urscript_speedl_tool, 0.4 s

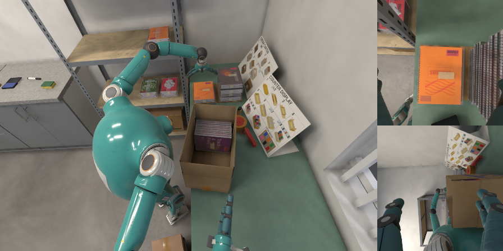R 76 674 190, 27 0 96, 0 100 0, 126, tips 0 -75 146, 12 74 146, -12 74 147. L 26 847 1139, 1 94 34, 100 -1 -1, 126, tips 0 101 126, 12 -103 129, -12 -102 129. Base. Camera 1015, -7 78 63, 100 9 0

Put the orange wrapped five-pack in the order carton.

speedl(in_tool([0.000, 0.000, 0.000, 0.00, 0.00, 0.00]), a=5) # right
rq_move(1) # right
set_thumb([0.000, 0.000, 0.000]) # right
set_index([0.000, 0.000, 0.000]) # right
set_middle([0.000, 0.000, 0.000]) # right
speedl(in_tool([0.006, 0.000, 0.012, 0.01, -0.02, -0.03]), a=5) # left
rq_move(0) # left
set_thumb([0.000, 0.000, 0.000]) # left
set_index([0.000, 0.000, 0.000]) # left
set_middle([0.000, 0.000, 0.000]) # left
set_base([0.000, 0.000, 0.000])
